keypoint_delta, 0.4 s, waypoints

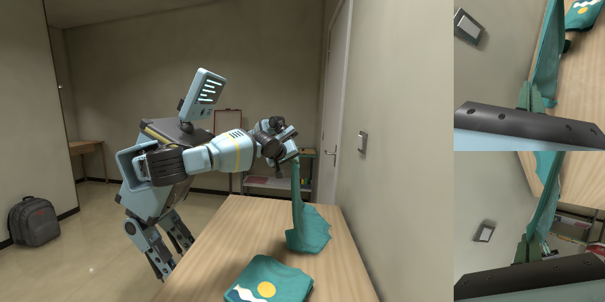R 257 214 796, 66 46 59, -73 56 38, 3. L 354 222 1084, 33 62 -71, -76 62 19, 3. Base. Camera 1346, 0 20 98, 100 2 0

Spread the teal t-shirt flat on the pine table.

R470531507479516513483508507 L473530512475509502470519502
